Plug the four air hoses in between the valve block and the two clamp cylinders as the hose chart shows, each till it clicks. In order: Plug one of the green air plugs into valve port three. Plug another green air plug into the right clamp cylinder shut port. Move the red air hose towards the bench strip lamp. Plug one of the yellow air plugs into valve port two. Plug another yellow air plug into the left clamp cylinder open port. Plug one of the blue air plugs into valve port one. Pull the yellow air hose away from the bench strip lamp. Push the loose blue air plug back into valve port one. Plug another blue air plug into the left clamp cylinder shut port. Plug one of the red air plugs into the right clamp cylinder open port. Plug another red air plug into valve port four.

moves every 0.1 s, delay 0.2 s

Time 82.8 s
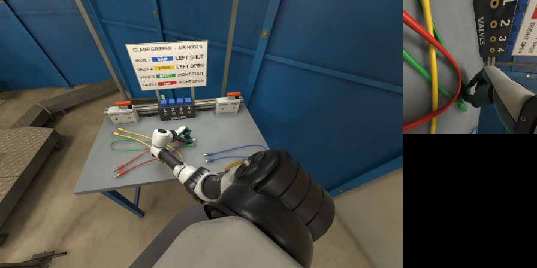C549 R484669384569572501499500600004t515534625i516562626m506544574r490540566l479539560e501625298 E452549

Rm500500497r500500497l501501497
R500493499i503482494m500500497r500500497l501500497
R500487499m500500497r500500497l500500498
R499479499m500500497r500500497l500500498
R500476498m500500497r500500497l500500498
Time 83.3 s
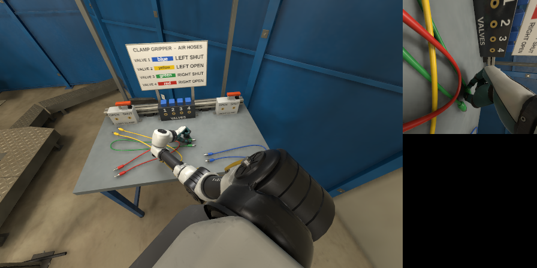C549 R484669384569572501498500600002t515536624i516561625m506544570r490540562l479540556e501625298 E452549

R500481498
Rt502517494m500500497r500501498l500501498
hold
R500498499
Rm500501498r499501499l500501499
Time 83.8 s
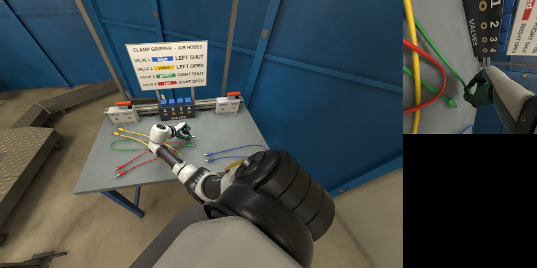C549 R484661384569572501498500600002t515535624i516561625m506544566r491540558l479540553e501625298 E452549

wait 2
Rr500501499l500501500
hold
R499498500502496500500
R497497503504489499500
R496495506505482499500
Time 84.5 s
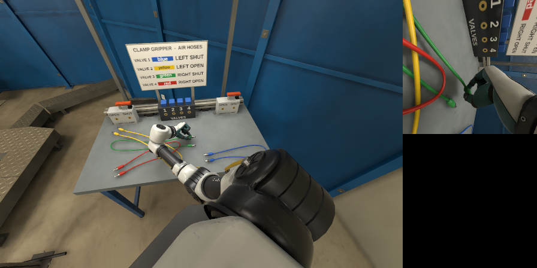C549 R484661384569572501498500600002t515535624i516560625m506545563r490542556l478542551e501625298 E452549

R495494508506477499500
R496494508506475498500
R496495508506474498500
R495494509505474498500
R496494510505474498500
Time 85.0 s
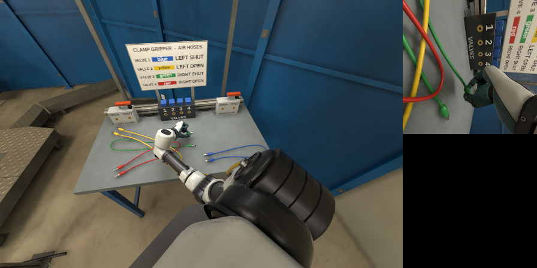C549 R481660388567569526470493595002t515535624i516560625m506545563r490542556l478542551e509629292 E452549

R496494510504474497500
R497495510504474496500
R496495508503476496500
R497496507502480497500
R497495507501481497500
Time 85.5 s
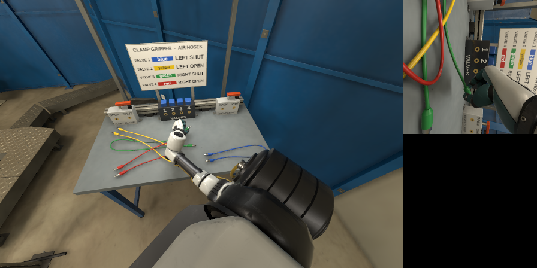C549 R478657395550563560429489570002t516535624i516561625m506545563r490542556l478542551e522632289 E452549

R497495509500479496500
R497495513499475494500
R496495516498473492500
R494494517497473491500
R493494517496476491500
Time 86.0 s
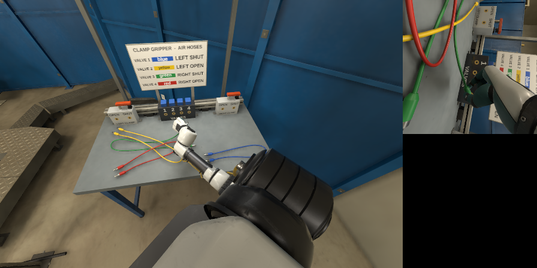C549 R476656401529560575408496539002t516536624i516561625m506545563r490542556l478542551e532631293 E452549

R493495515495480491500
R494496513494485492500
R494497515492487492500
R493498521490487490500
R492499527488487488500
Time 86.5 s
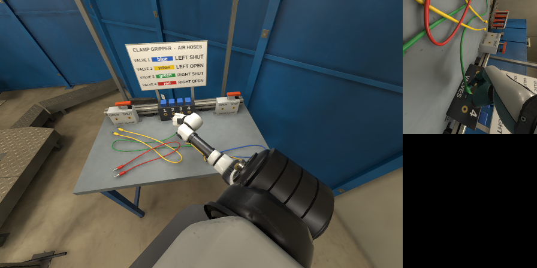C549 R472654409512562577401511506002t517536624i516561626m506545563r490542556l478542551e535625305 E452549

R492501529487490489500
R494501522489494492500t500516494i503481492r500501499
hold
R500498500498499499500
hold
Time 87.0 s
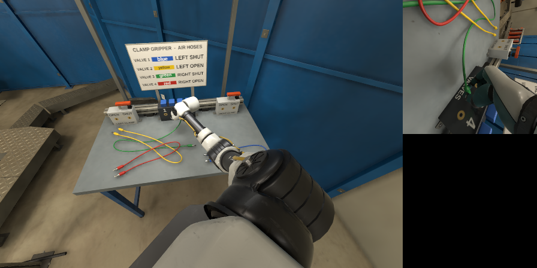C549 R469656420511574566404526486002t517536624i515561625m506545563r490543556l478542551e522614321 E452549

hold
hold
R500498502500496500500
R501497504500493500500t499516495
R502496505500494500500
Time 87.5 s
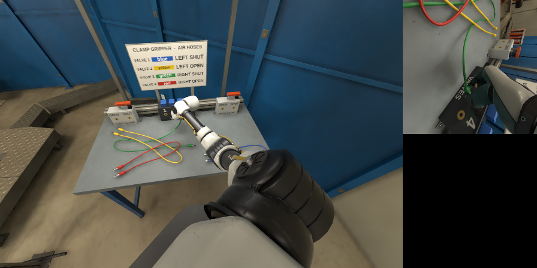C549 R469656420511574566405526486002t517536624i515561625m506545563r490543556l478542551e521613323 E452549

R501496504500497500500
R500497503
R500497503500499500500
hold
hold
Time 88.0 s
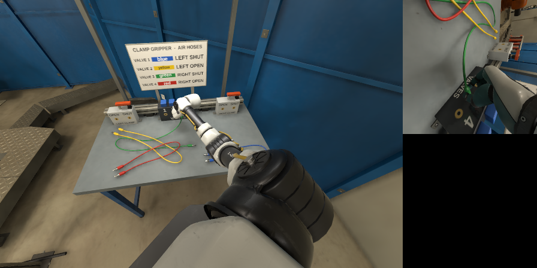C549 R469655423506574566406526479002t517536624i516561625m506545563r490543556l478542551e520611325 E452549

Rt497516494
hold
hold
hold
R501497501
R501498501
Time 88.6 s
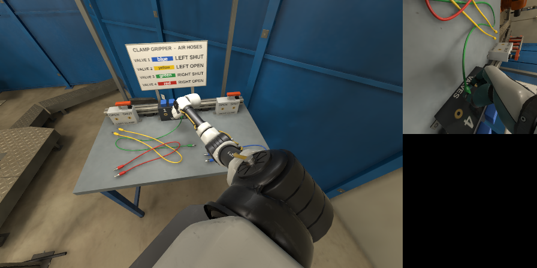C549 R469655423506575566406526479002t517536624i515561625m506545563r490543556l478542551e520610326 E452549

R500499502
R500498502
R500497502
hold
Rt496515494
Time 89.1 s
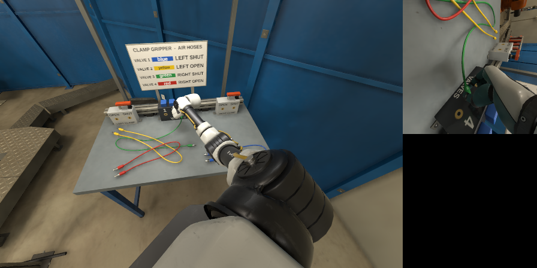C549 R469656424506575566406526479002t517536624i515561625m506545563r490543556l478542551e519610326 E452549

hold
hold
R501497497
R501497493
R501498492
hold
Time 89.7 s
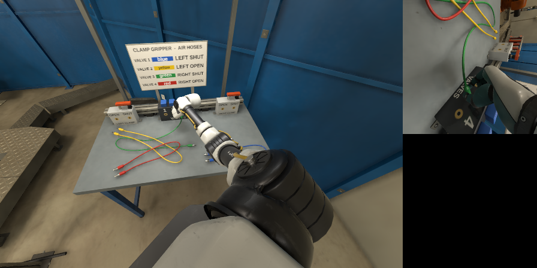C549 R469655423506575566406526479002t517536624i515561625m506545563r490543556l478542551e520610326 E452549

hold
R500497498
hold
hold
hold
R501498501500501500500
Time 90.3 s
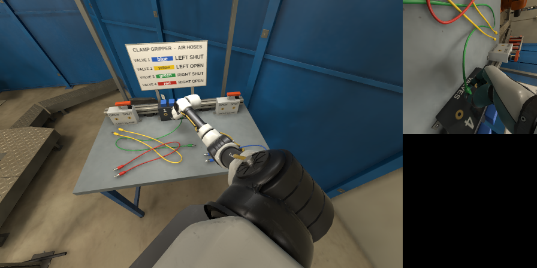C549 R470655421506575566406526479002t514536624i515561625m506545563r490543556l478542551e521611324 E452549

R502498503
R501498504
R501498503
hold
R500497501
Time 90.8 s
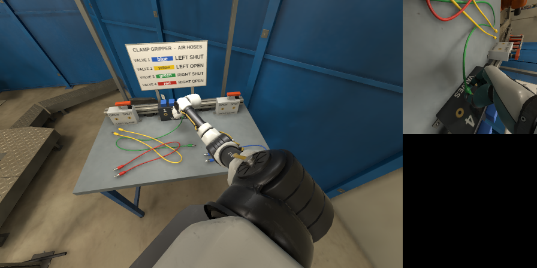C549 R470656423506575566406526480002t514536624i515561625m506545563r490543556l478542551e521611325 E452549

hold
hold
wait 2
R499497501
R499498501
R499499502
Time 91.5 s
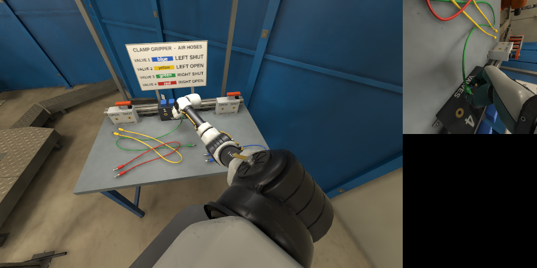C549 R470656423506575566406526480002t514536624i516561625m506545563r490543556l478542551e520610326 E452549

hold
R500497503
hold
hold
R500497502
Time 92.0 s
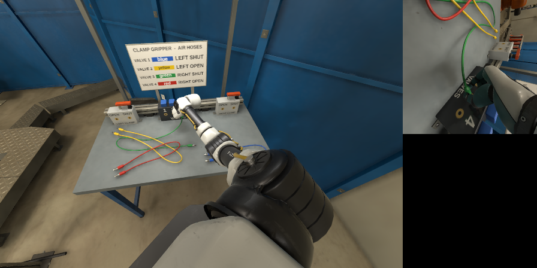C549 R470656424506575566406526480002t515536624i516561625m506545563r490543556l478542551e519610326 E452549

hold
hold
R501497497
R502497493
R502498493
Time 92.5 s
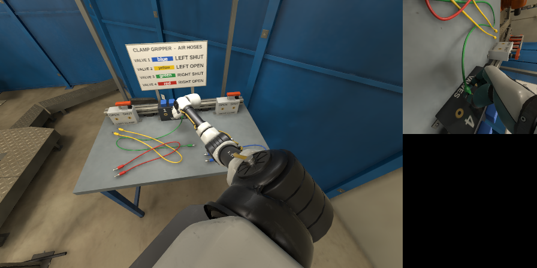C549 R470656424506575566406526479002t515536624i516561625m506545563r490543556l478542551e520610326 E452549

R501498495t501515495
hold
hold
hold
hold
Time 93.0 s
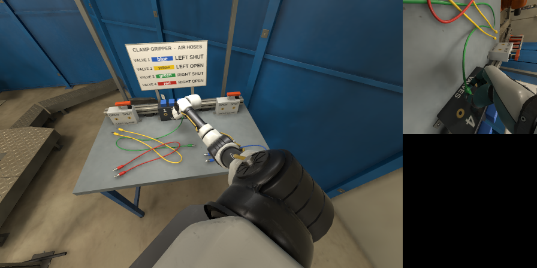C549 R470655421506575566406526480002t514536624i516561625m506545563r490543556l478542551e522612324 E452549

R498500499
R497502500
R496502501
R499500502
R499498502
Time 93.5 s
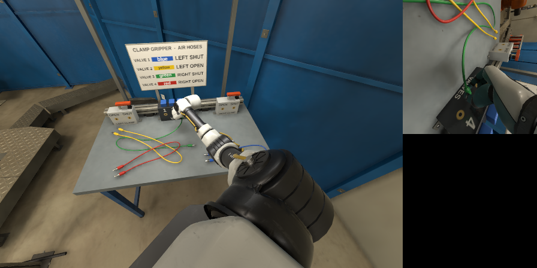C549 R470656422506575566406526480002t514536624i516561625m506545563r490543556l478542551e521611324 E452549

R500497502
R500497501
hold
hold
R501496501
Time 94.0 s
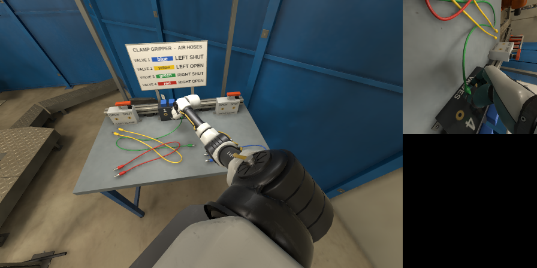C549 R469657423506575566406526480002t515535624i516560625m506545563r490543556l478542551e519610326 E452549

R501494501
R501495502
R501498502
hold
R501497502
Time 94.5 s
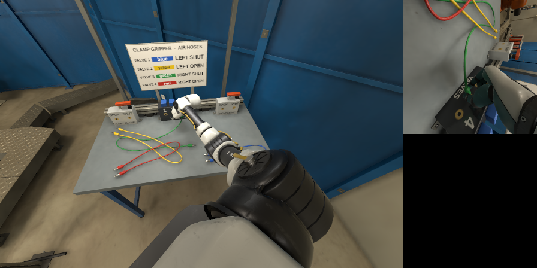C549 R469656423506575566406526479002t515535624i516560625m506545563r490543556l478542551e519610326 E452549

hold
hold
hold
R501499497
R501500493
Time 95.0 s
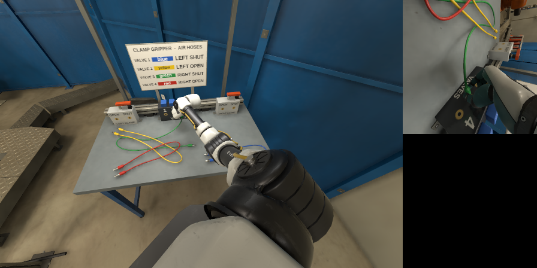C549 R469656424506575566406526479002t516535624i516560625m506545563r490543556l478542551e519610326 E452549

R501500492
hold
hold
hold
hold
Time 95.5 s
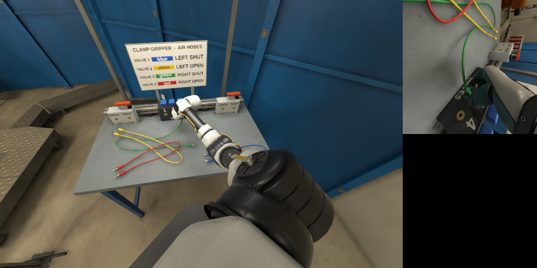C549 R469656421506575566406526480003t515535624i516560625m506545563r490543556l478542551e521612324 E452549

hold
hold
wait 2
R502497501500499500500
R503497503
R502497505
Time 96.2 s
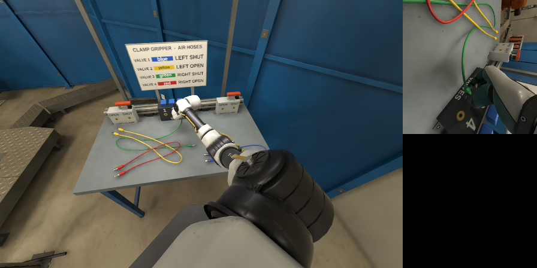C549 R469656421506575566406526480003t515535624i516560625m506545563r490543556l478542551e521612324 E452549

R500498503500499500500
hold
R500497501
hold
hold
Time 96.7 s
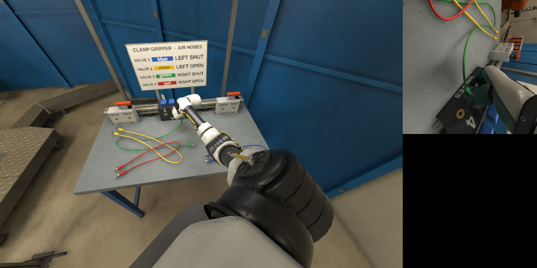C549 R470656423506575566406526478003t516535624i516560625m506545563r490543556l478542551e520610326 E452549

hold
R499495501
R499494501
R499495501501500500500
R500498502
R500498502
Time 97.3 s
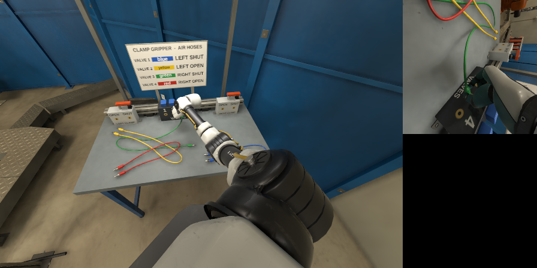C549 R470656423505575566406526478003t516535624i516560625m506545563r490543556l478542551e520610326 E452549

R500496503
hold
hold
R500497502
hold
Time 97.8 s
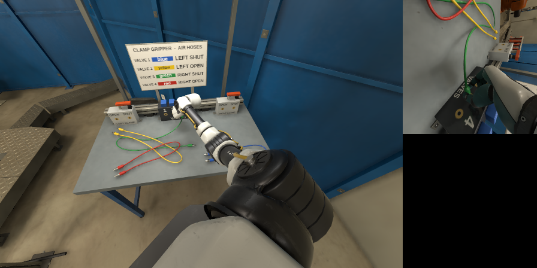C549 R470656424505575566406526478002t517535624i516560625m506545563r490543556l478542551e519610327 E452549

hold
R502498497
R503499493t497516494
R503500493
hold
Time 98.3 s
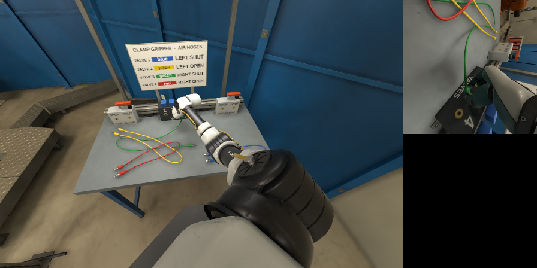C549 R470656423506575566406526478003t516535624i516560625m506545563r490543556l478542551e520610326 E452549

hold
hold
hold
R500498498
hold
R500498497
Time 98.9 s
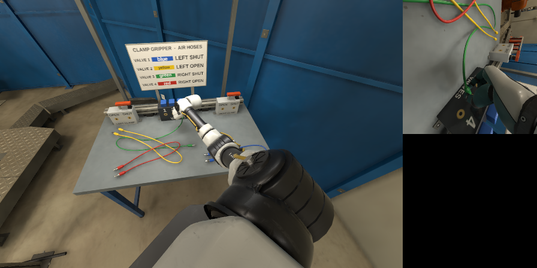C549 R470656422506574567406526478003t514535624i516560625m506545563r490543556l478542551e522611325 E452549

hold
R500498498
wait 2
R498496500500499500500t501516495
R496495501
R496495503
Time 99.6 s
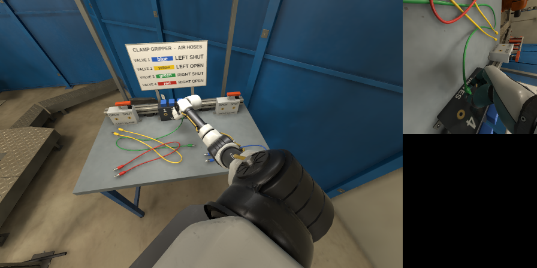C549 R470656421506574567406526478003t514535624i516560625m506545563r490543556l478542551e522612324 E452549

R498498503
hold
hold
R500497500
hold
